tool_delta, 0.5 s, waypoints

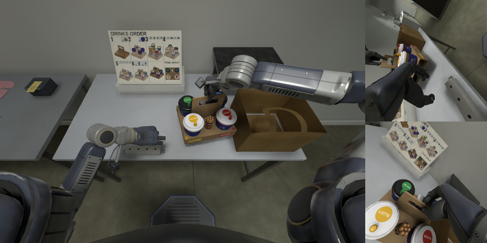R 115 446 424, 0 100 0, -23 0 97, 0, tips 15 42 124, 23 54 125, 7 54 125, -10 42 57, -22 41 52. L -134 574 282, 0 90 44, -100 0 0, 46, tips 15 -16 124, 24 -77 126, 6 -77 125, -10 -40 66, -21 -39 60. Base. Head 0 56. Camera 720, 0 83 56, 100 0 0

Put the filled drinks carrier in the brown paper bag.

R501499476500500500501t505534480i497481490m497481489r500500500l500501499 L501500500t500500500r500500500l500500500 B500500500
